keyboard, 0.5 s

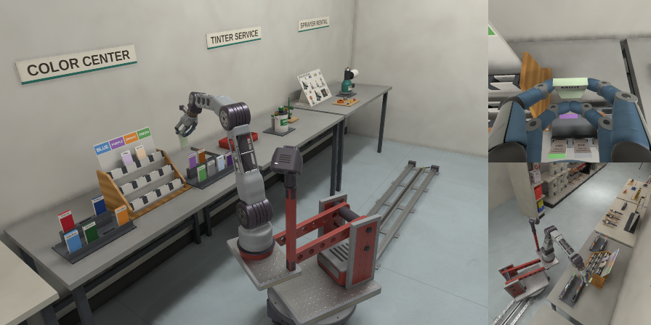R -370 640 1858, -45 81 37, 63 0 78, 43, tips 18 -28 146, 18 31 146, -18 5 140, -18 -5 140. Base. Camera 903, -2 41 91, 100 6 0

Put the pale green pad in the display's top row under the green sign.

> a88 r30 s67 k3 l5 x15
